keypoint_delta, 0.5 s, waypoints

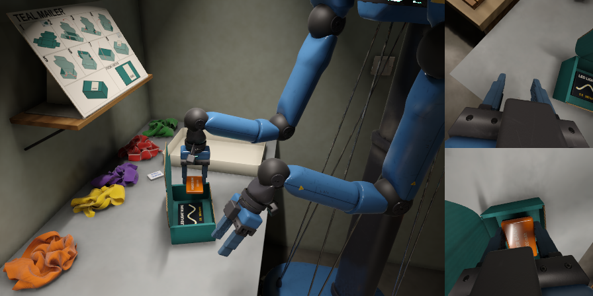R -91 619 893, -6 100 0, 99 6 11, 55. L 3 595 581, -55 82 -17, -29 0 96, 50. Base. Camera 1548, 0 48 87, 100 -1 0

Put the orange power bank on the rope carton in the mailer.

R495504447509501498495499498 L500499500 B500500500
